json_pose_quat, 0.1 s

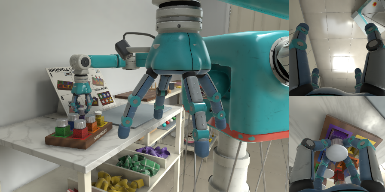R 522 -351 90, 0 0 -100, -60 80 0, 35, tips 0 -24 122, 24 0 122, 0 24 122, -24 0 122. L 393 371 237, 0 0 -100, 0 -100 0, 126, tips 0 73 123, 73 0 123, 0 -73 123, -73 0 123. Base. Camera 515 646 335, -27 -95 -18, -96 27 1
{"right": {"position": [0.522, -0.351, 0.090], "rotation": [0.001, 0.319, -0.948, -0.001], "gripper": 0.035, "thumb": [0.000, -0.024, 0.122], "index": [0.024, 0.000, 0.122], "middle": [0.000, 0.024, 0.122], "ring": [-0.024, 0.000, 0.122]}, "left": {"position": [0.393, 0.371, 0.237], "rotation": [0.000, 1.000, 0.000, -0.001], "gripper": 0.126, "thumb": [0.000, 0.073, 0.123], "index": [0.073, 0.000, 0.123], "middle": [0.000, -0.073, 0.123], "ring": [-0.073, 0.000, 0.123]}, "base": [0.000, 0.000, 0.000]}

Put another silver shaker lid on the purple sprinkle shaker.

{"right": {"position": [0.523, -0.351, 0.090], "rotation": [0.001, 0.081, -0.997, -0.001], "gripper": 0.020, "thumb": [0.000, -0.007, 0.114], "index": [0.001, 0.000, 0.110], "middle": [0.000, 0.000, 0.110], "ring": [0.001, 0.000, 0.109]}}
